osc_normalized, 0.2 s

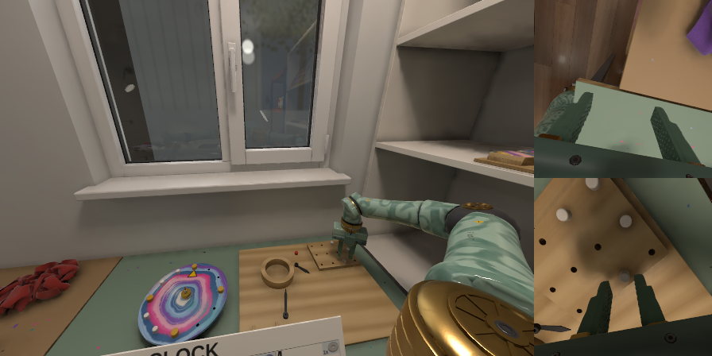R 294 -672 62, 0 0 -100, -93 -36 -1, 28. L 585 305 182, 0 0 -100, 78 -63 -1, 70. Base. Camera 162 -70 572, 62 -70 -35, -75 -66 0

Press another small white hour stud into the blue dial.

[0.000, 0.000, 0.000, 0.000, 0.000, 0.000, 0.50, 0.000, 0.000, 0.000, 0.000, 0.000, 0.000, -0.27, 0.000, 0.000, 0.000]
